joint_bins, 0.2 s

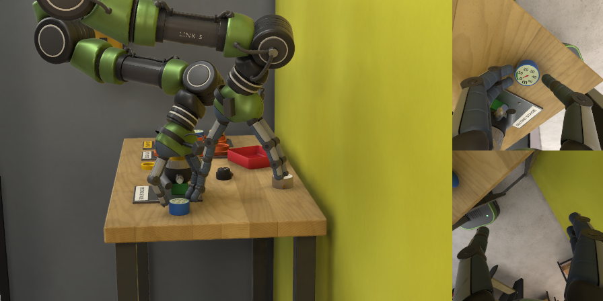R joints -16 43 39 18 -113 29, 617 -35 138, 6 1 -100, 98 -20 6, 126, tips 0 -75 146, 12 74 147, -12 74 147. L joints -10 7 76 33 -103 61, 453 97 36, 1 2 -100, -67 -75 -2, 46, tips 0 32 145, 12 -31 147, -12 -31 147. Torso joints 815. Base. Camera 911 -1303 481, -24 94 -23, 97 25 -1

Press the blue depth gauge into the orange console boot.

128 128 128 128 128 128 255 128 128 128 128 128 128 128 128 128 128 128 126 128 129 127 75 128 126 128 128 130 128 128 130 128 128 128 128 128
